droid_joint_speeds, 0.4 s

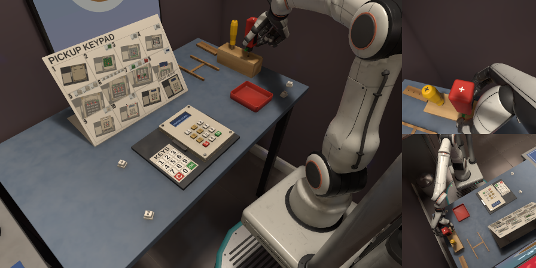R joints 27 4 103 -21 46 62, 632 -269 998, 47 29 -83, 12 -96 -26, 61, tips 21 25 176, 33 108 178, 9 108 177, -14 57 94, -30 55 85. Torso joints 380. Base. Camera -52 531 1542, 54 -43 -73, -61 -79 1

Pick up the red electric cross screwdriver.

[-0.26, 0.22, -0.52, -0.80, 0.82, -0.13, 0.55, 0.000, 0.000, 0.000, 0.000, 0.000, 0.000, 0.000, 0.000, 0.000, 0.000, 0.000, 0.000, 0.000, 0.000, 0.000, 0.000, 0.000, 0.000, 0.000]
